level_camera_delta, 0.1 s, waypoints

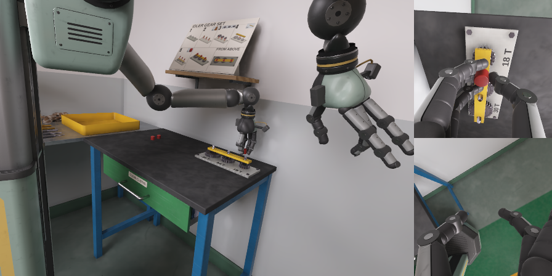R 274 88 409, 38 91 18, 42 1 -91, 50, tips 0 -35 145, 23 102 129, 0 33 147, -23 103 129. L 194 271 891, 6 100 7, -65 9 -75, 18, tips 0 17 144, 23 -1 145, 0 -19 147, -23 -5 146. Base. Camera 1153, 3 25 97, 99 -11 0

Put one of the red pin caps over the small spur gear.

R500500500501499499501t500500500i500501500m500500500r500500500 L510500494500500500485t500496499i500500500m500507498r500500500 B500500500
